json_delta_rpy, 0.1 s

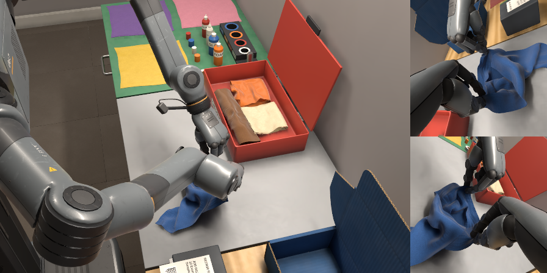R 531 -226 86, 0 0 -100, 58 81 0, 0, tips 12 42 124, 23 47 124, 6 45 63, -14 42 56. L 535 -97 84, -1 1 -100, -46 89 2, 0, tips 17 -40 122, 24 -55 123, 6 -45 63, -14 -43 56. Base. Camera 300 -844 971, 20 67 -72, 96 -28 1

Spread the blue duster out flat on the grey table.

{"right": {"position": {"x": 0.2, "y": -0.1, "z": 7.3}}, "left": {"position": {"x": 0.4, "y": -0.1, "z": 7.4}}}
